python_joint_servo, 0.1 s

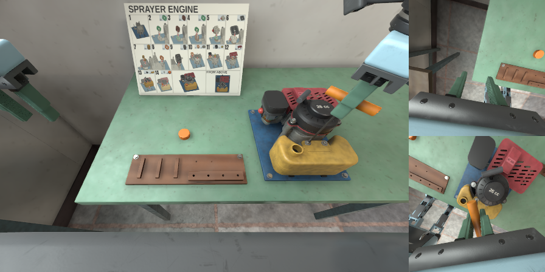R joints 154 56 -95 119 116 -100 23, 412 -252 205, 0 0 -100, 66 -75 0, 15. L joints 146 66 -89 119 -70 105 -125, 413 320 188, 0 1 -100, 0 -100 -1, 44. Torso joints 326. Base. Head 0 54. Camera 212 0 397, 58 0 -81, 0 -100 0
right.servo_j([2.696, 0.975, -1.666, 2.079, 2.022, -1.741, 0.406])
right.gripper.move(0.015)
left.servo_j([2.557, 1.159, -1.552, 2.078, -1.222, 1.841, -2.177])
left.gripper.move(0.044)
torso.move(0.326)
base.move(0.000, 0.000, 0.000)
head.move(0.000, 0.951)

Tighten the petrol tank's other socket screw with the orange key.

right.servo_j([2.707, 0.981, -1.685, 2.081, 2.025, -1.725, 0.835])
right.gripper.move(0.000)
left.servo_j([2.555, 1.158, -1.553, 2.078, -1.223, 1.839, -2.177])
